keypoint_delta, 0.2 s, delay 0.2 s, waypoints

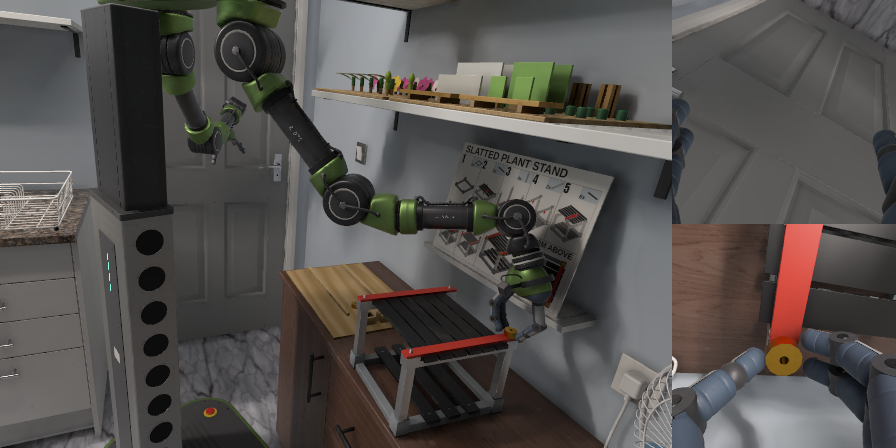R 408 462 774, -6 100 8, -57 -10 82, 25, tips 0 -22 145, 12 21 146, -12 21 146. L -469 360 1946, 1 88 48, -74 33 -59, 126, tips 0 75 145, 12 -74 147, -12 -74 147. Base. Camera 1471, 3 32 95, 100 -8 0

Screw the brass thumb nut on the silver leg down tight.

R501500501492498513504502475t500512497i500491498m500490498 L500501501499499499499499499 B500500500
